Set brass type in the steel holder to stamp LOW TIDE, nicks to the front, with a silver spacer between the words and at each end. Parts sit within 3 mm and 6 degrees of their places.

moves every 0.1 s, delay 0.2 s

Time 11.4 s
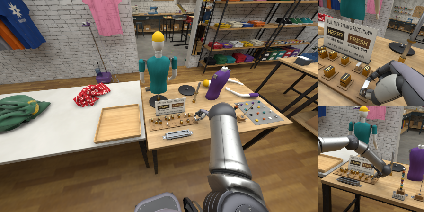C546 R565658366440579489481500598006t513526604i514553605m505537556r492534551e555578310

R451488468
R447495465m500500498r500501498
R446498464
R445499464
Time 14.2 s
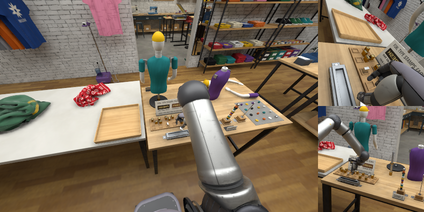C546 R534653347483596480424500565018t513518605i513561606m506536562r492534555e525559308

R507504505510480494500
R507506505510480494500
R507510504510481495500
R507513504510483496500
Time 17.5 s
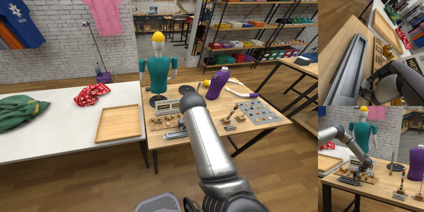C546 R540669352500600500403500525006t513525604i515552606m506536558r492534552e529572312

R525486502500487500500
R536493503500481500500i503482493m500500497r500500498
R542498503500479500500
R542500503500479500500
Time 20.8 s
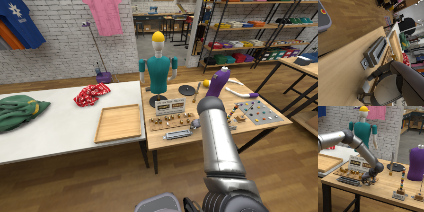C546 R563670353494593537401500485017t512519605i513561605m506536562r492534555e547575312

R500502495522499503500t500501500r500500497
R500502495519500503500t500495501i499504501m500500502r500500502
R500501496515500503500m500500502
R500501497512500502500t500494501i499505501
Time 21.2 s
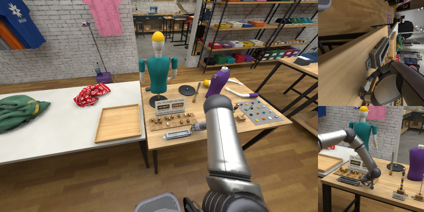C546 R563670352491580560401500484011t512523604i513557604m506536559r492534553e553574311

Ri500503501m500501501
Rt501497500i501500500
Ri500499500
Rt501500500
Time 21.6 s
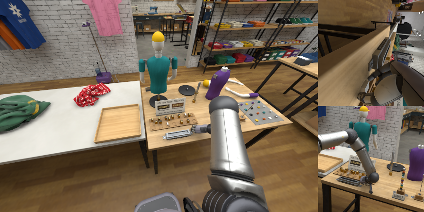C546 R563670351489571570401500484019t512518605i512562606m506537562r492534556e555574310

Rt500501500i500499500
Ri501499500
Rt501506500i501493500
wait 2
Rt500505500i500493500
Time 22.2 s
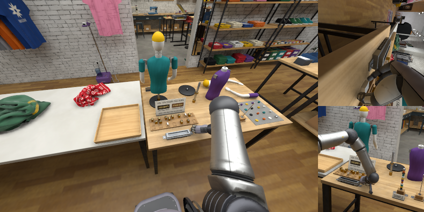C546 R563670351489571570401500484014t513521605i513557606m506537562r492534556e555575310

Rt500505500i500493500
Ri501492500
Rt501501500i501495499
Rt501507498i502489497r500500499
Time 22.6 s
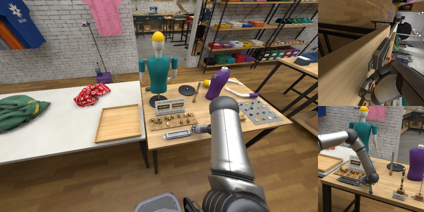C546 R563670351489571570401500484009t512524605i512554607m506537562r492534556e555575310

Rt501514496i503484494m500500497r500500497
Rt502519493i504481492
R500494499
R500483499t502519494i503481493m500500497r500500498
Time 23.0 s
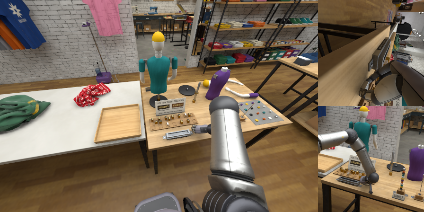C546 R563670351489571570401500484007t513525605i513552606m506537560r492534553e556574310

R497469498498502500500t502518494r500500498
R492455498495505499500t503513497i499486495m500500497r500500498
R484454496488512499500t503508498i498490497m500500497r500500498
R476464495479520499500t504509498r500500498
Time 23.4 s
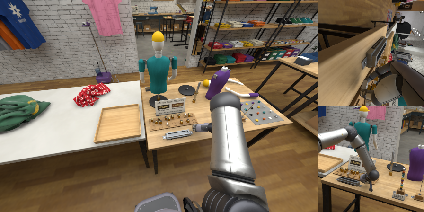C546 R562660351492573568401500488007t511525604i515552606m506537557r492534551e552566309

R470477494473527501500t503512497i500489496m500500498r500500498
R467487494470530503500t503514496i502487496m500500498r500501498
R467493493469531505500t502515495i503485495
R468496493469531508500t502517495i503484495m500501498
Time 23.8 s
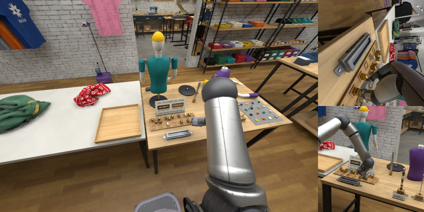C546 R553652348507591542402499518008t514524605i513552606m506537554r492534548e539553307

R469498493470531511500t501518494i502482493r499501499
R469499493471531514500t501519494i502481493
R469499492473532517500
R470499492474532519500t501518494r500501499
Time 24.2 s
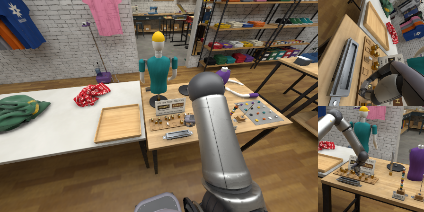C546 R543652345503600506415500552008t514525605i513552606m506538552r491536547e529550305

R470499491476532522500
R471500491478531524500
R471502490481531526500
R472503489483531527500
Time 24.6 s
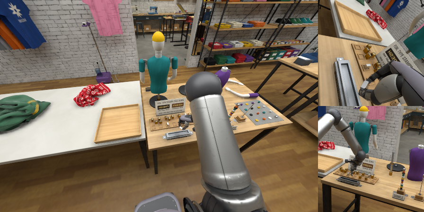C546 R532652341475595482440499580008t514525605i513552606m506538552r491536547e529550305

R473506489486530527500
R475508489489527525500t500513496i502486495
R480512491493522521500t500509498i502490497
R486515493496516516500
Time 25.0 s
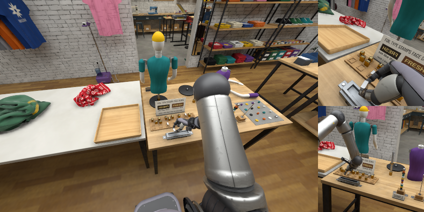C546 R523654338444581481467500594008t514525605i513552606m506538552r491536547e536552306

R491514496498510510500m500500501r500500501
R495509497
hold
R499500499
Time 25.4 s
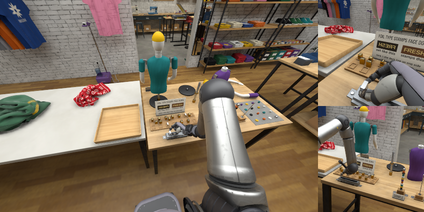C546 R519658337431571487481500598009t513524605i513552606m506538553r491536547e541558308

hold
hold
R500501499
R500503499
R500505499
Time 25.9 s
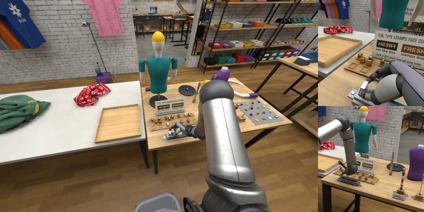C546 R519659337431571487482500598009t513524605i513552606m506538553r491536548e542558309

R499506500
R499507500
R499507499
R499507499
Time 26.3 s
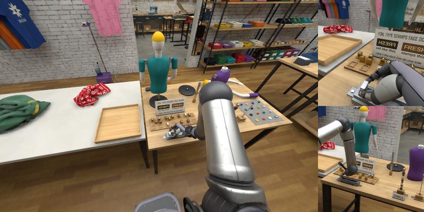C546 R519661337431571487482500598009t513524605i513552606m506538553r491536548e542560309

R499506499
R498506498t500511497i501487496
Rt501509498i501489497
hold
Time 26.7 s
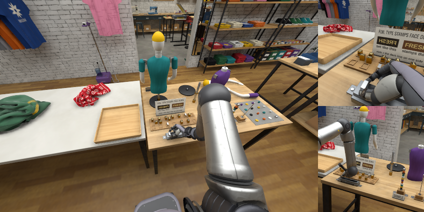C546 R518663337430571487482500598008t513525605i513552606m506538553r491536548e542562310

Rt501511497i502488496
Rt501513496i502486495
Rt501515495i503484494r500500499
Rt501516495i503483494m500500499
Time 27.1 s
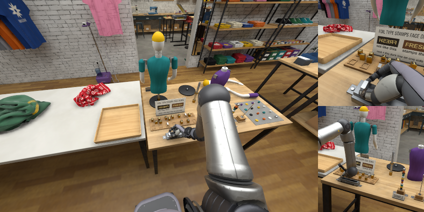C546 R518663337430571488482499598008t513525605i513552606m506538553r491536548e542562310

R499499499500500500500t501517495i503482494
hold
hold
hold
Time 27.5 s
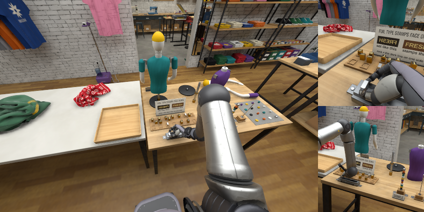C546 R518663337430571487482499598008t513525605i513552606m506538552r491536547e542562310

Rt501510497i502489497
Rt500502500i500498500
Rt500499500i500501500
Rt500497500i500502500
Rt500496499i500503499
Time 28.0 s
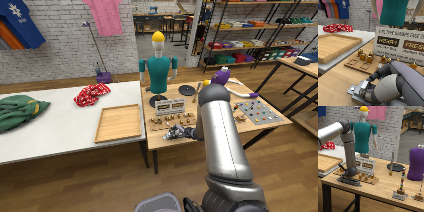C546 R518663337430571487482499598009t513524605i513554607m506538552r491536547e542562310

Rt500494499i499507499m500500501r500499501
Rt500494500i500508499m500499505r500499504
Rt500497500i500505499m500498506
Ri500501500m499498506r500499504
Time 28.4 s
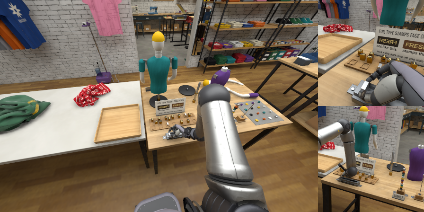C546 R518663337430571487482499598016t513520604i512558606m506538553r491536547e542562310

Rm499500505r500499504
R500495500m500500504r500499504
R500485499m500500502r500499504
R498476502501495497500m500500502
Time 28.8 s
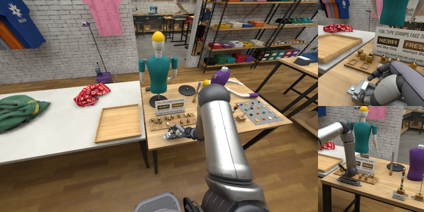C546 R518663337430571487482499598018t513518604i512561606m505536560r491534552e542562310

R493473509503484492500
R487476516505472486500
R484483521507464483500
R483489522509460482500
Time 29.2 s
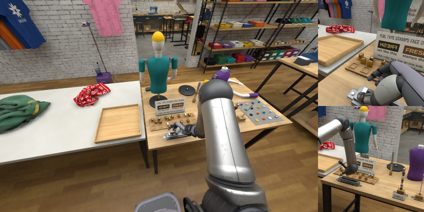C546 R517655339438576480467499594018t513518604i512561606m505536562r491534555e537555308

R484494522512459483500
R484496521514459484500
R483497520516460486500
R483498519517460488500
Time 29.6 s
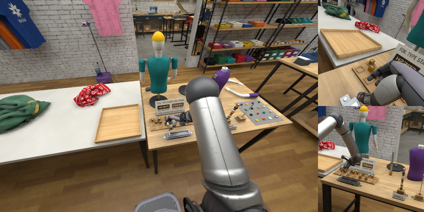C546 R513653346468589468427499569018t513518604i512561606m505536562r491534556e526556307

R483499518518460491500
R484499518519459493500
R485500518520460496500
R486503517520461497500
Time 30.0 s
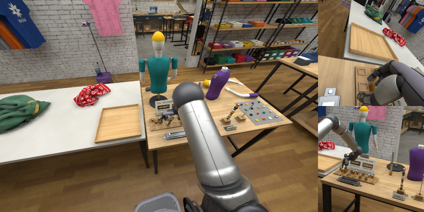C546 R509653352491597476406499533018t513518604i512561606m505536562r491534556e519561307

R487506515519464500500
R489509513516470501500
R493514509511478502500
R496515505507487501500
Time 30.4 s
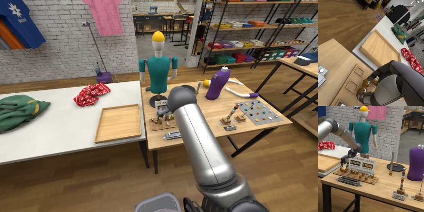C546 R504654359500600497401500488018t513518604i512561606m505536562r491534556e518567309

hold
R499504500
hold
R499499499500500500500
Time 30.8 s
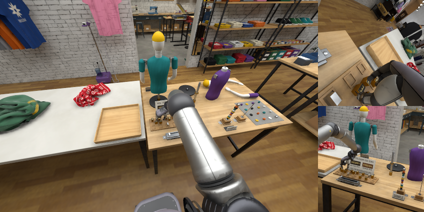C546 R503659361499600505404500473018t513518604i512561606m505536562r491534556e518571310

hold
hold
R500504498
R500509497
R500511497
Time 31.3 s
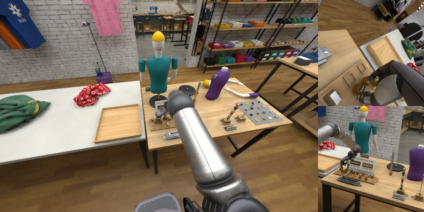C546 R503659362499600505404500473018t513518604i512561606m505536562r491534556e518572310

R500509498
R499508499
R499506500
hold
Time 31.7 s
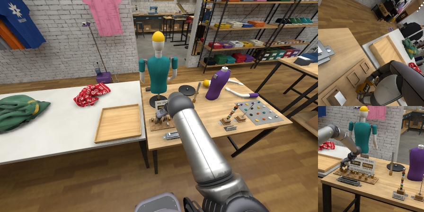C546 R503663361498600505404500473018t513518604i512561606m505536562r491534556e518574310

R499501500
hold
hold
hold
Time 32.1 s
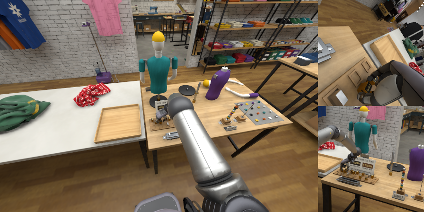C546 R503664361499600505404500473018t513518604i512561606m505536562r491534556e519575310

R500499499t500504500i500494500
Rt500505500
Ri500493500
Rt500504500i501493500
